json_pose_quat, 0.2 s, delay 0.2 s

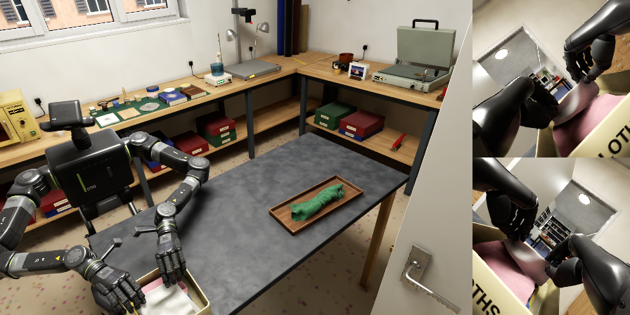R 734 -65 84, 68 22 -70, 64 31 71, 0, tips 16 45 121, 22 59 126, 4 57 125, -13 51 122, -27 53 109. L 732 33 85, 68 -21 -70, -64 31 -71, 0, tips 17 -45 122, 23 -56 127, 4 -52 125, -13 -47 121, -28 -49 109. Base. Camera 1283 -64 823, -70 47 -54, 60 80 -8
{"right": {"position": [0.734, -0.065, 0.084], "rotation": [0.242, 0.507, 0.771, 0.300], "gripper": 0.000, "thumb": [0.016, 0.045, 0.121], "index": [0.022, 0.059, 0.126], "middle": [0.004, 0.057, 0.125], "ring": [-0.013, 0.051, 0.122], "little": [-0.027, 0.053, 0.109]}, "left": {"position": [0.732, 0.033, 0.085], "rotation": [0.243, -0.506, 0.772, -0.299], "gripper": 0.000, "thumb": [0.017, -0.045, 0.122], "index": [0.023, -0.056, 0.127], "middle": [0.004, -0.052, 0.125], "ring": [-0.013, -0.047, 0.121], "little": [-0.028, -0.049, 0.109]}, "base": [0.000, 0.000, 0.000]}

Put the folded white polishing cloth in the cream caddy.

{"right": {"position": [0.743, -0.065, 0.082], "thumb": [0.020, 0.070, 0.108], "index": [0.020, 0.039, 0.117], "middle": [0.005, 0.048, 0.121]}, "left": {"position": [0.743, 0.033, 0.082], "rotation": [0.243, -0.506, 0.771, -0.298], "thumb": [0.019, -0.071, 0.108], "index": [0.019, -0.033, 0.116], "middle": [0.005, -0.043, 0.120]}}
